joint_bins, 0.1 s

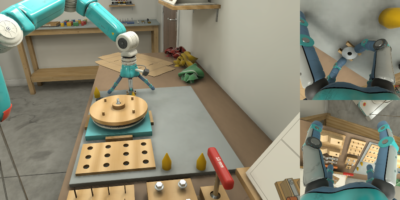R joints 116 50 -76 96 121 -97 -17, 404 -110 321, 0 0 -100, 0 100 0, 126, tips 0 -73 123, 72 0 123, 0 72 123, -72 0 123. L joints 24 111 -56 105 -76 54 -56, 294 595 19, 0 0 -100, 50 -87 0, 27, tips 0 21 110, 94 0 111, 0 -20 110, -91 0 113. Torso joints 442. Base. Camera 732 -188 425, -37 82 -45, 92 40 -2

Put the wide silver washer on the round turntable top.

128 128 128 128 128 128 128 255 128 128 128 128 128 128 128 128 128 128 128 128 129 130 129 129 130 129 127 25 128 127 128 126 128 130 128 128 128 129 128 129 128 128 128 128
